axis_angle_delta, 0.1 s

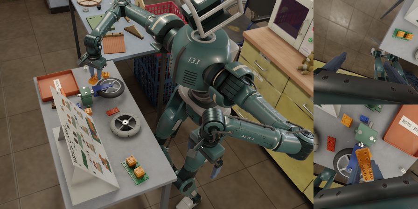R 346 -385 123, 0 -1 -100, 48 -88 1, 30. L 321 372 278, 0 0 -100, 0 -100 0, 110. Base. Camera 811 729 1129, -43 -55 -71, -82 57 5

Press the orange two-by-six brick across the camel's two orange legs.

right position: 1.1 5.2 1.0; rotation: 0.02 0.08 1.00 6.0; gripper: 2.0
